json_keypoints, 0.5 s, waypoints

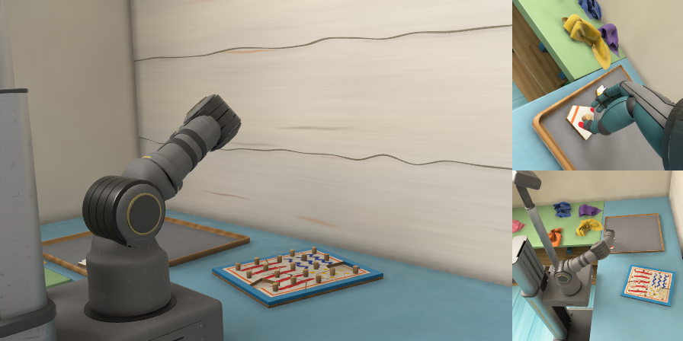R 265 426 809, 0 -1 -100, -23 97 -1, 26, tips 12 20 105, 18 59 106, 4 59 105. Base. Camera -425 -822 1228, 68 72 -16, 72 -69 -3
{"arm": {"points": [265.0, 426.5, 929.5, 270.5, 403.5, 809.6, 259.8, 448.3, 809.4], "thumb": [12.3, 20.1, 104.8], "index": [18.1, 58.7, 105.7], "middle": [3.5, 58.7, 105.2]}, "base": [0.0, 0.0, 0.000]}

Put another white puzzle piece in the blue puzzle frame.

{"arm": {"points": [264.9, 426.3, 910.9, 270.4, 403.3, 791.0, 259.7, 448.1, 790.8], "thumb": [12.5, 19.4, 105.1]}, "base": [-0.1, 0.0, 0.000]}
